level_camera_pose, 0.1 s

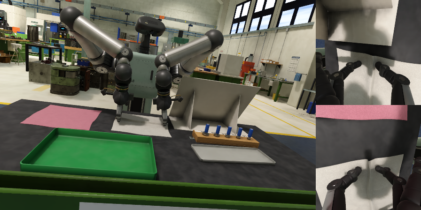R -142 335 927, -2 97 25, -6 -25 97, 32, tips 0 -26 145, 23 103 129, 0 24 147, -23 103 129. L 84 334 957, 17 95 27, 11 25 -96, 32, tips 0 26 145, 23 -102 129, 0 -24 146, -23 -99 132. Base. Camera 1231, 4 26 96, 99 -15 0
R465584482498597525494475597032t500500500i500500500m500500500r500500500 L521584489517595527511525404032t500500500i500500500m500500500r500500500 B500500500

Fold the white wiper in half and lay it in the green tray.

R465584481498599512493488599049t500490500m500510500 L521584487518597515510513401049t500510500m500490500r500496496
